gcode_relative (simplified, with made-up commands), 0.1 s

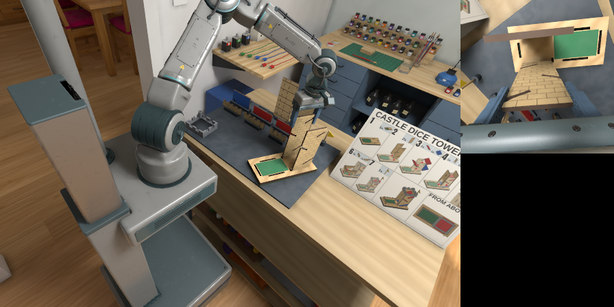R 543 -159 202, 0 0 -100, -92 38 0, 79. Base. Camera -187 -489 754, 52 48 -71, 73 -67 9

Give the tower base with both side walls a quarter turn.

G91 G1 X0.6 Y-1.6 Z0.0 A0.0 B0.0 C-3.8 S69.3
